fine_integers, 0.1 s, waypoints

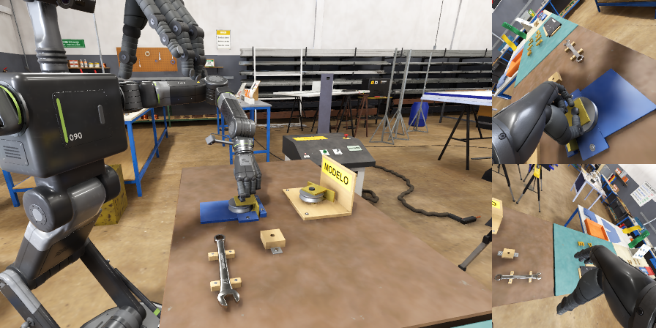R 493 -212 404, 0 0 -100, 100 0 0, 96, tips 15 -12 123, 21 106 124, 4 106 125, -13 107 122, -28 104 102. L 466 154 37, 0 1 -100, -47 89 1, 9, tips 18 -30 107, 18 -64 108, 6 -43 73, -10 -39 64, -22 -40 58. Base. Camera 728 -525 394, -32 89 -32, 94 34 -1
49287,-21245,40364,-22222,-22190,-44,9600,1494,-1202,12307,2111,10564,12424,395,10632,12533,-1255,10667,12163,-2815,10435,10223,46629,15404,3745,7522,-30476,-111,915,1779,-2952,10676,1816,-6409,10785,642,-4325,7339,-982,-3925,6384,-2191,-3991,5760,0,0,0

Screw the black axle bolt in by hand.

49294,-21278,40376,-22206,-22199,14,9600,1492,-1200,12307,2112,10562,12425,393,10631,12533,-1256,10666,12164,-2816,10434,10224,46539,15432,3812,12828,-28608,-67,900,1763,-3021,10674,1812,-6393,10777,642,-4318,7450,-983,-4052,6542,-2080,-3968,5909,-2,-3,0
